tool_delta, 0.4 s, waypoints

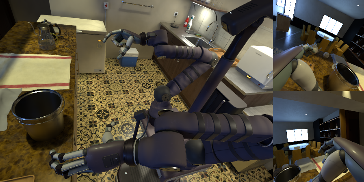R -60 315 667, -65 57 -50, -76 -47 45, 60, tips 15 -10 141, 15 95 141, 7 35 79, -9 32 69, -23 32 62. L -81 405 244, -57 51 65, 76 2 65, 114, tips 15 48 121, 21 -133 124, 4 -134 123, -13 -134 119, -31 -130 103. Camera 1690, 12 64 76, 98 -18 0

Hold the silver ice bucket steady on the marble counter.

R498501583501509480495t500506499i500494500m500500500l500500501 L478476577501508499500t500500500i500500500m500501500r500500500l499497496
